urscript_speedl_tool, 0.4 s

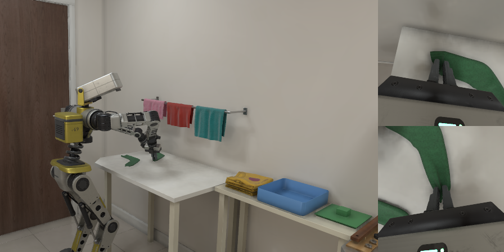R -227 632 2396, 12 90 41, 96 0 -26, 9. L -266 631 2620, 52 76 40, 61 0 -79, 10. Base. Camera 649, 1 16 99, 100 -4 0

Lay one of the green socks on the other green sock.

speedl(in_tool([0.001, 0.000, -0.002, 0.00, 0.00, 0.00]), a=5) # right
rq_move(241) # right
speedl(in_tool([-0.001, 0.011, 0.001, 0.01, 0.00, 0.00]), a=5) # left
rq_move(240) # left
set_base([0.000, 0.000, 0.000])
